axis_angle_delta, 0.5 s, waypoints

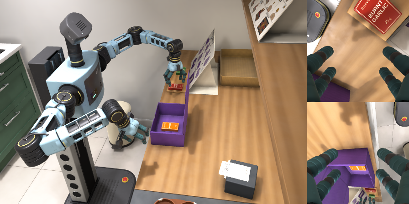R 393 -260 1028, 25 38 -89, -96 24 -16, 56, tips 18 -36 131, 19 36 131, -19 37 131, -19 -36 131. L 481 299 973, 0 -1 -100, 82 57 -1, 71, tips 19 44 131, 19 -43 131, -19 -43 131, -19 43 131. Base. Camera 673 -1121 1838, -19 80 -58, 98 19 -6

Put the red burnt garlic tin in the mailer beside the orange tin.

right position: 0.0 0.0 0.0; gripper: 5.7; thumb: 0.0 -0.1 0.0; index: 0.0 0.0 0.0; middle: 0.0 0.1 0.0; ring: 0.0 -0.1 0.0
left position: -0.6 8.1 -1.4; rotation: 0.00 0.00 -1.00 37.2; gripper: 7.1; thumb: 0.0 0.0 0.0; index: 0.0 0.0 0.0; middle: 0.0 -0.1 0.0; ring: 0.0 0.1 0.0
base: 0.0 0.0 0.0
